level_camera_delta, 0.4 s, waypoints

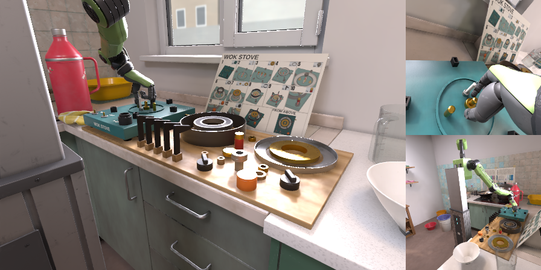R -233 212 936, -3 100 5, 100 3 6, 17, tips 15 24 125, 15 69 126, 7 44 72, -10 40 66. Base. Camera 1097, -1 35 94, 100 2 0

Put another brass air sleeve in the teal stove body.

R516384494499492481503t500499500i500502500m500500501r500500500 B500500500
